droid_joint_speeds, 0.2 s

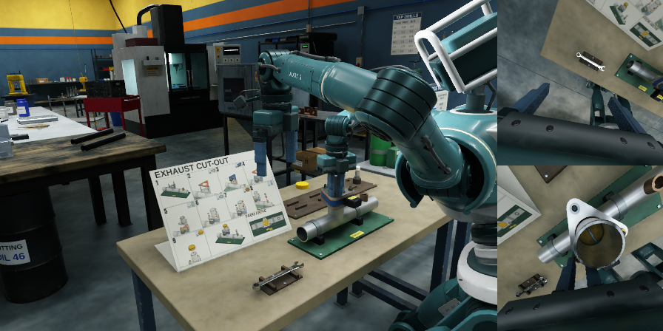R joints 105 12 -97 105 -77 82 -53, 363 25 153, 0 1 -100, -58 -81 0, 18. L joints -5 121 26 106 126 -99 27, 352 370 335, 0 0 -100, 0 -100 0, 110. Torso joints 376. Base. Camera -59 1002 554, 59 -76 -28, -80 -60 -4

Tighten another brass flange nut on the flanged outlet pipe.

[0.00, 0.01, 0.01, 0.02, -0.01, -0.01, -0.06, 0.91, 0.00, 0.00, 0.00, 0.00, 0.00, 0.00, 0.00, 0.00, 0.000, 0.000, 0.000, 0.00]
